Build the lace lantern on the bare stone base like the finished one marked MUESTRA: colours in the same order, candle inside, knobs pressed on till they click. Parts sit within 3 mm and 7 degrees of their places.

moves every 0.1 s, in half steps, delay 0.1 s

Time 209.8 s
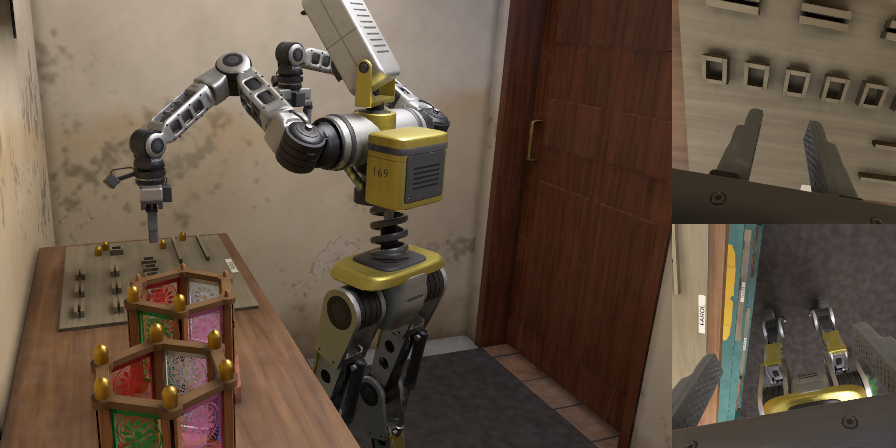C518 R470580692500600500573500568110e525540736 L396626612500600500473500596036e443538658

L481524599
L481524599
L481526602
L480526600
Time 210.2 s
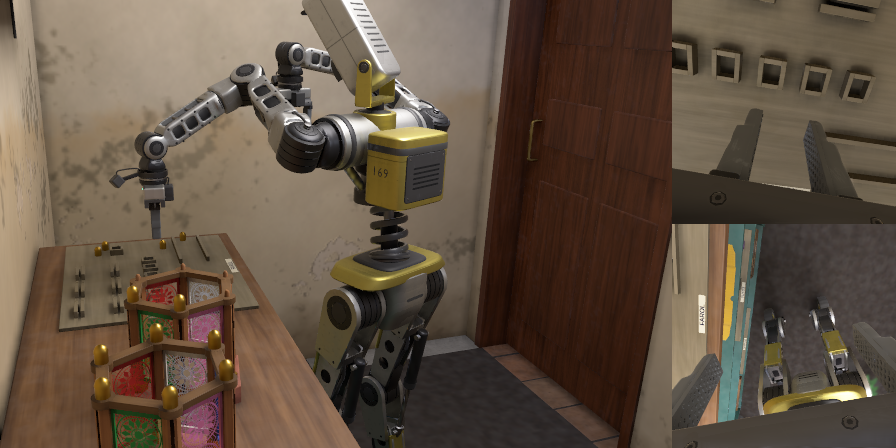C518 R470580692500600500573500568110e525540736 L392631634500600500473500596036e449545665

L480524600
L480524600e504516507
L481526599e493506498
L480524600e486512497
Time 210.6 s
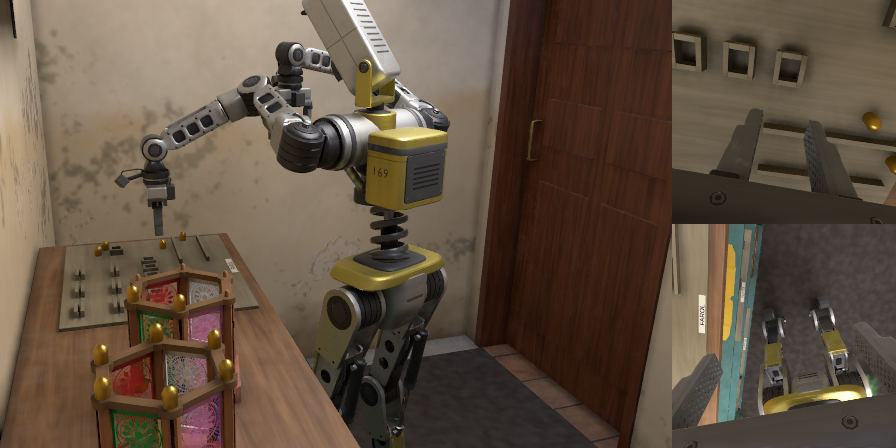C518 R470580692500600500573500568110e525540736 L388638660500600500473500596036e451549668

L481526596e480520497
L482528587e482530498
L486530561
L494528531
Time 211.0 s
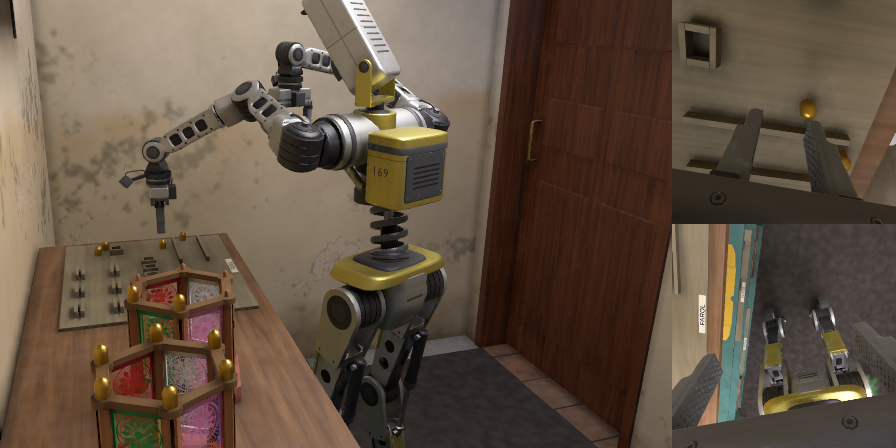C518 R470580692500600500573500568110e525540736 L384644678500600500473500596036e447556667

L497516511
L499504504
hold
hold
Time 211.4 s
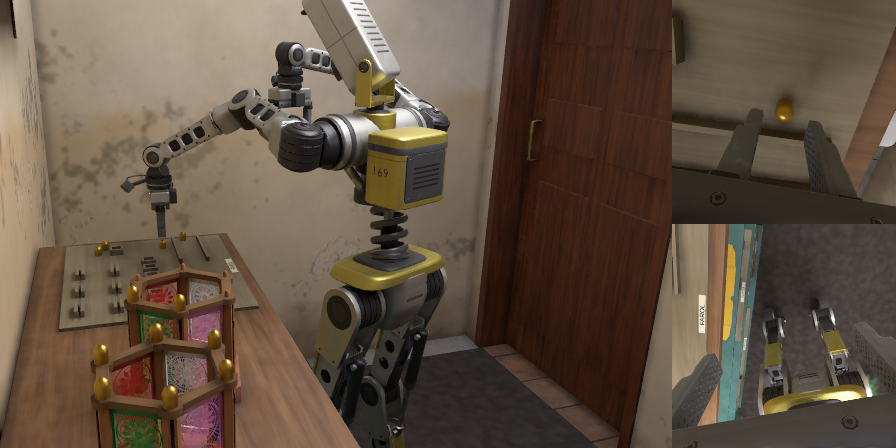C518 R470580692500600500573500568110e525540736 L384646680500600500473500596036e446558667

L500508500
L501520501
L503534500
L500540500
L500534500
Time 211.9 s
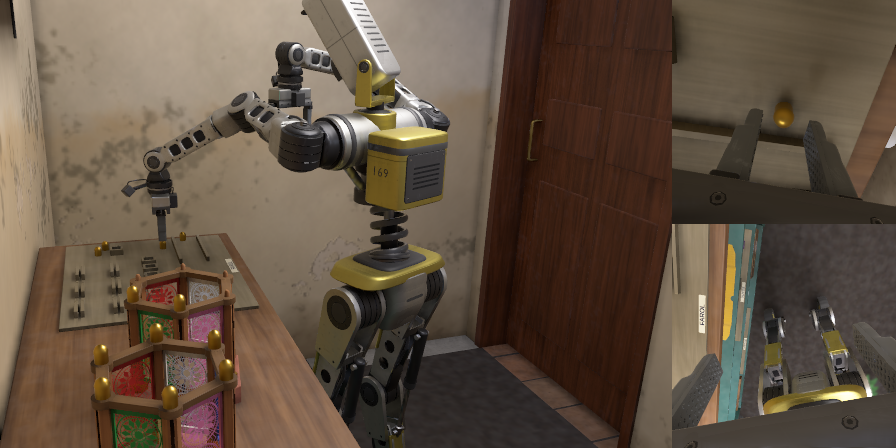C518 R470580692500600500573500568110e525540736 L384652680500600500473500596036e445562667

L500522500
L500510500
hold
L500500500
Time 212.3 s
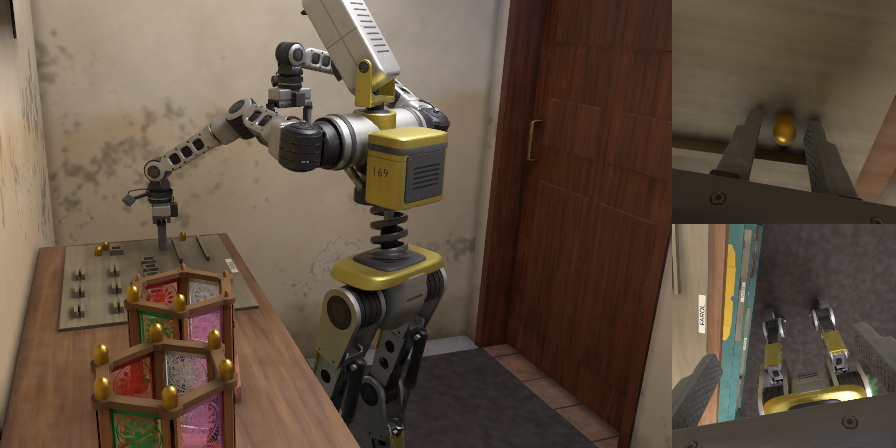C518 R470580692500600500573500568110e525540736 L384656680500600500473500596036e444564667

L500500500500500500464
hold
hold
hold
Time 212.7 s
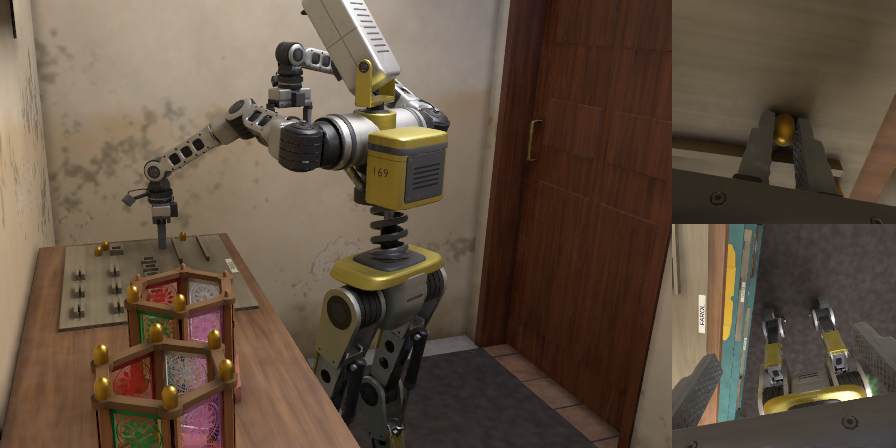C518 R470580692500600500573500568110e525540736 L384656680500600500473500596017e444564667

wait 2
L501484496
L506468489
L513456465e513446499
L525452437e518430496
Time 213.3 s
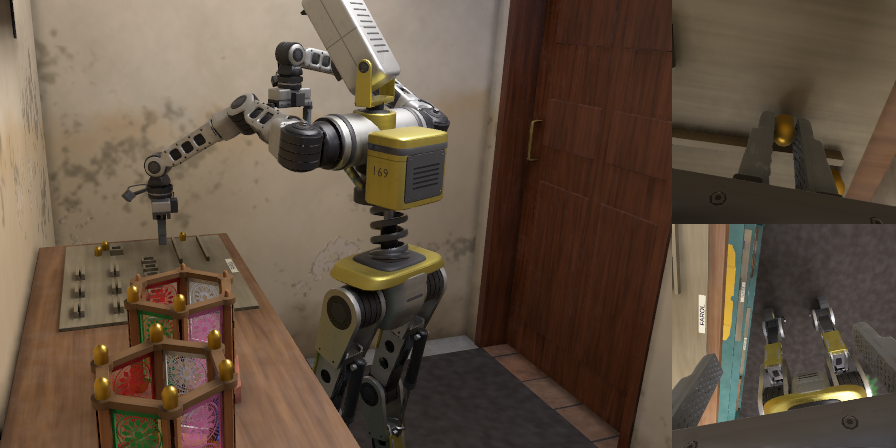C518 R470580692500600500573500568110e525540736 L386648674500600501473499596017e446557667

L534458417e519432493
L538468407
L538472404
L538472402
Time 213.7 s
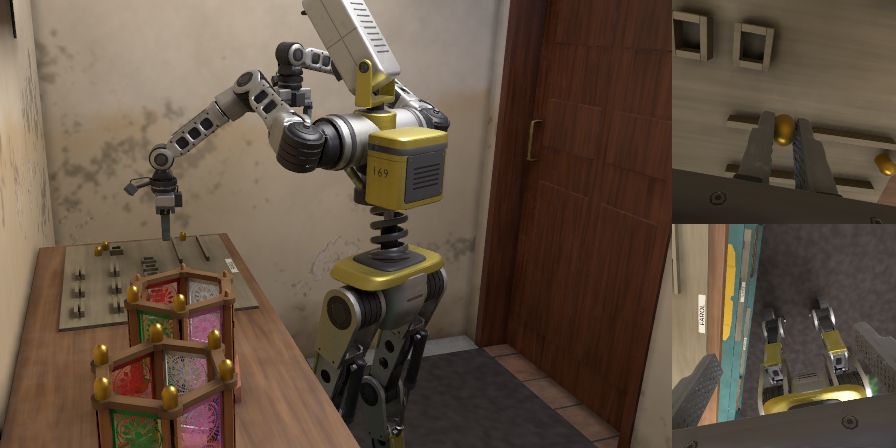C518 R470580692500600500573500568110e525540736 L394641654500600501473499596017e450543665

L538474402
L537474403
L537472403
L537472403
